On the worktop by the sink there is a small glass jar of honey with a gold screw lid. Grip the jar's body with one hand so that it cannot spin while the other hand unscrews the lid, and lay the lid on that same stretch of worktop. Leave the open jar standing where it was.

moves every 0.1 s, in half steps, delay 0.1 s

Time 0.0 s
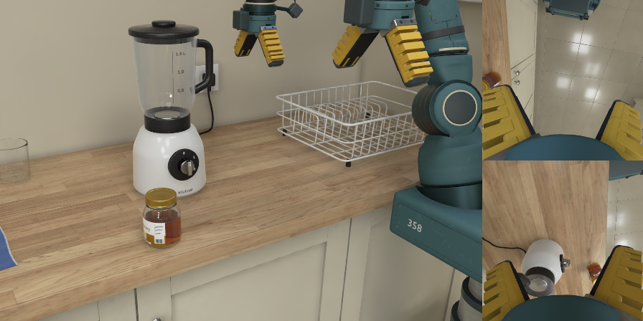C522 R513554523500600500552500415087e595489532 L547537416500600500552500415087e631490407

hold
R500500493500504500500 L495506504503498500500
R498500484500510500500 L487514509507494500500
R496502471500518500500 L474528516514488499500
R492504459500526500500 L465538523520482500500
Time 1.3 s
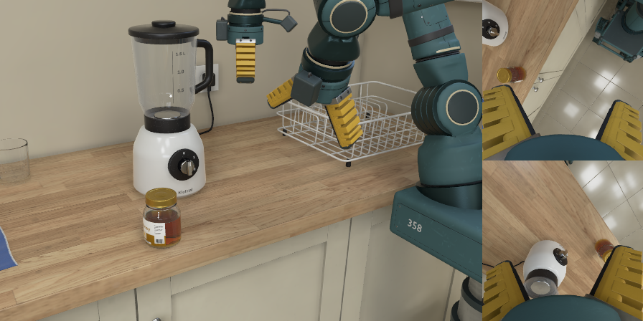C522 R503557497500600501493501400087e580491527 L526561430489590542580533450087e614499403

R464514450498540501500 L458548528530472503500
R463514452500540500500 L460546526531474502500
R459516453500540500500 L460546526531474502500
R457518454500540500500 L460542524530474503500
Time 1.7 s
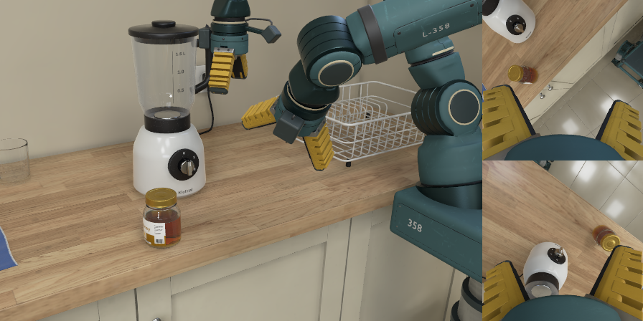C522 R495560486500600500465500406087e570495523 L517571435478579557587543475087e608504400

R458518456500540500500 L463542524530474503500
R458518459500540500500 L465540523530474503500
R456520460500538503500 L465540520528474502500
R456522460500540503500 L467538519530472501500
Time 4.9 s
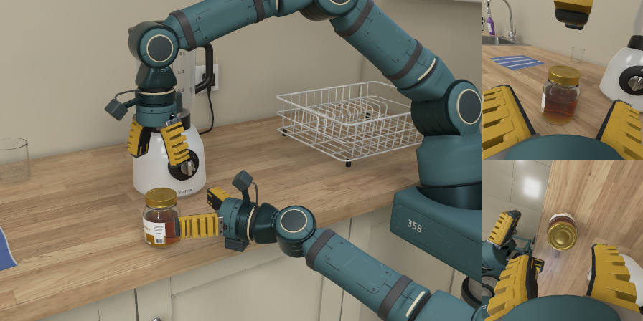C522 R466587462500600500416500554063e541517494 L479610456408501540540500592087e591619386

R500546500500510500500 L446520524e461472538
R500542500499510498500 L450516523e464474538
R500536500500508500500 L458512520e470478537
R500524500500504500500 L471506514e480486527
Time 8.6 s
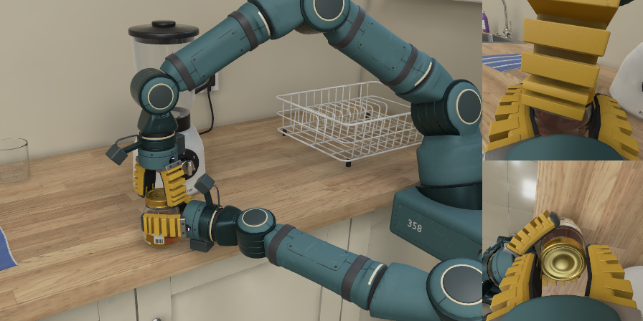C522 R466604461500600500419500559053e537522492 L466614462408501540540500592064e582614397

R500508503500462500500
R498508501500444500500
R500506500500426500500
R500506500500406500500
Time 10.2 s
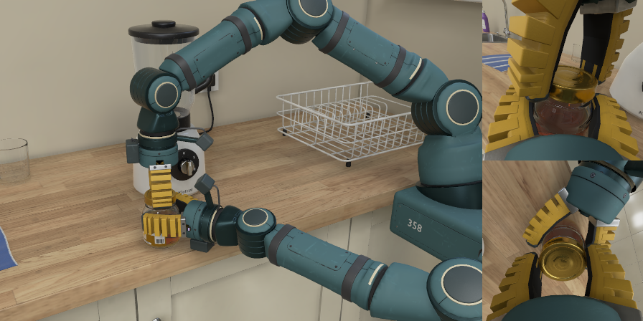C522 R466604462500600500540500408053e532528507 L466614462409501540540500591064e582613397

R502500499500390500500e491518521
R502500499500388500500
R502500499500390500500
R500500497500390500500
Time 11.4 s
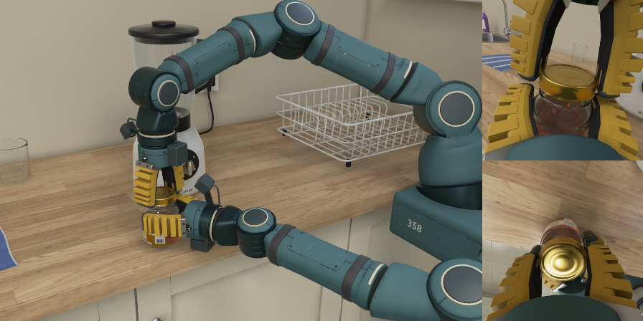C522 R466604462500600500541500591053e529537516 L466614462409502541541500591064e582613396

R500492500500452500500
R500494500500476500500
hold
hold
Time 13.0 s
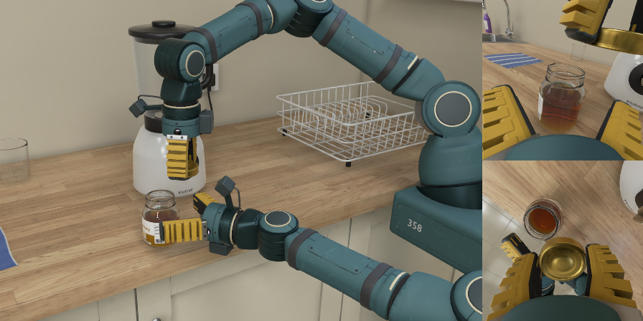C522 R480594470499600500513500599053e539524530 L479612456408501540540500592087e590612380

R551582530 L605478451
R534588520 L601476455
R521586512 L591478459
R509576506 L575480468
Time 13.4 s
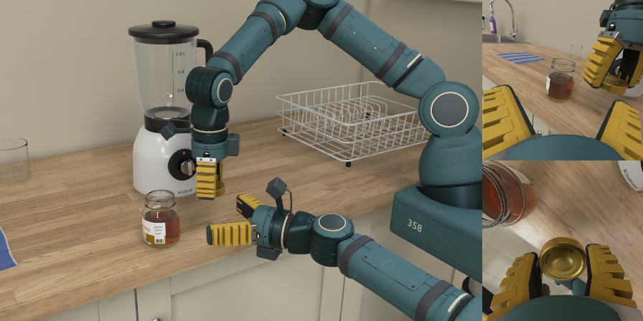C522 R490611476500600500514500599053e539526534 L501608447409501540540500592087e605610364

R504564502 L556484475
R500548500e483530500 L537488483
R501536502 L519494492
R500526500
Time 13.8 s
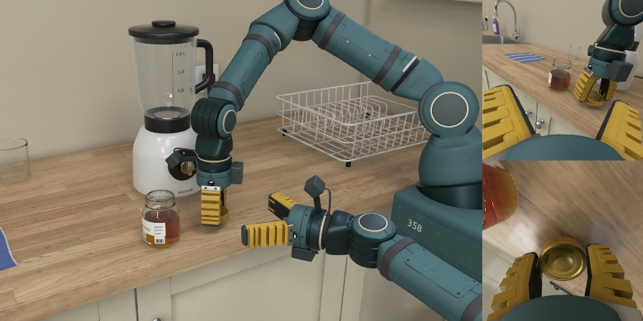C522 R491622476500600500514500599053e536531534 L511605442409502540540500591087e611609358

R500516500 L500500500
R500510500
R500504500
hold
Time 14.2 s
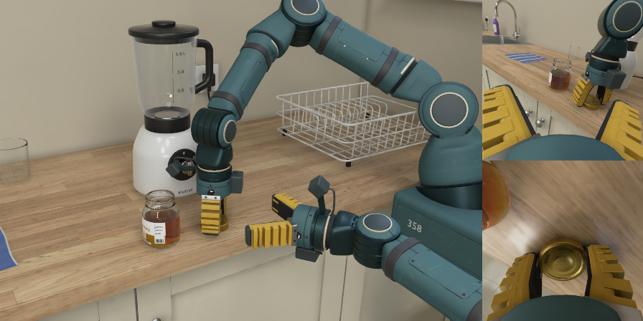C522 R491626476500600500514500599053e535533534 L512605442409501541541500591087e611609358

hold
R500502500500502500515
hold
hold
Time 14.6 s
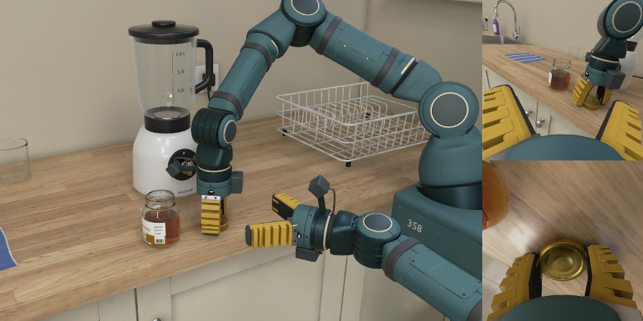C522 R491626476500600500514500599053e535533534 L512605442409501541541500591087e611609358

hold
R500502500
hold
R500490500
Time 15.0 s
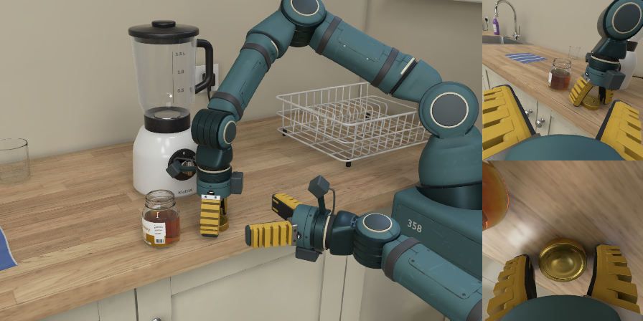C522 R491626476500600500515500599067e535533534 L512605442409501541541500591087e611609358

R500470500
R500442500
R500414500
R500394500
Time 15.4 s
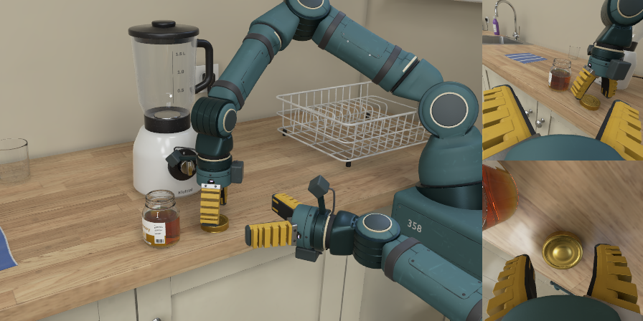C522 R491618476500600500515500599067e537530534 L512605442409501541541500591087e611609358

R500386500e538450505
R500398500e532460504
R498416501
R500448500
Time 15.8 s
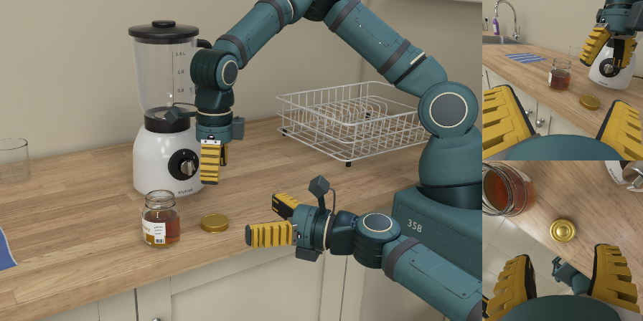C522 R491594476500600500515500599067e546518535 L512605442409501541541500591087e611609358

R500478500
hold
hold
hold
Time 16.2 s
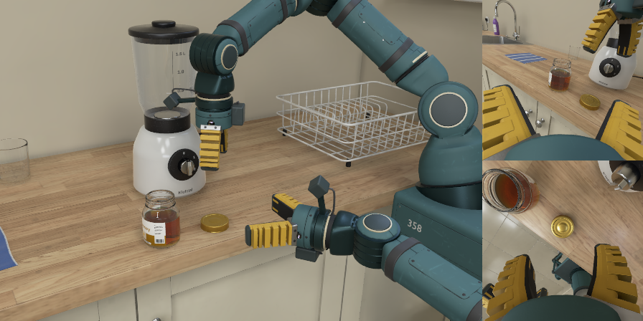C522 R491591477500600500515500599067e547517534 L512605442409502541541500591087e611609358

hold
hold
hold
hold
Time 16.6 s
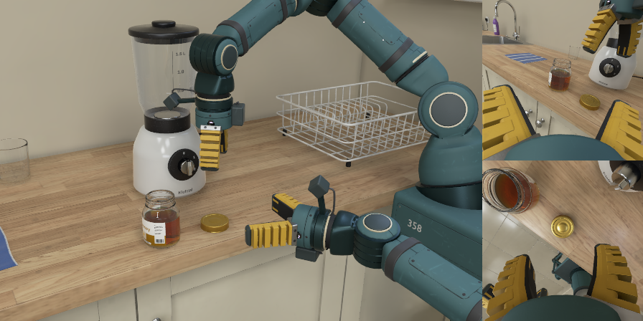C522 R491591477500600500515500599067e547517534 L512605442409501541541500591087e611609358

hold
hold
hold
hold
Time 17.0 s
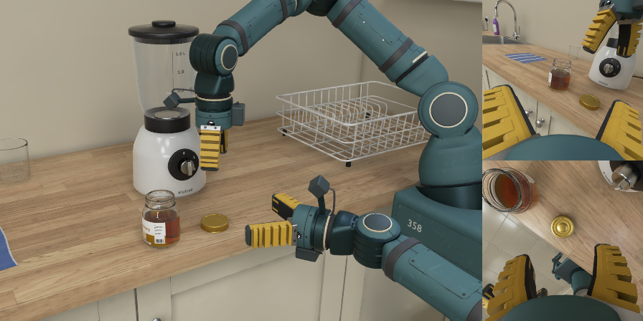C522 R491591476500600500515500599067e547517534 L512605442409501541541500591087e611609358

done
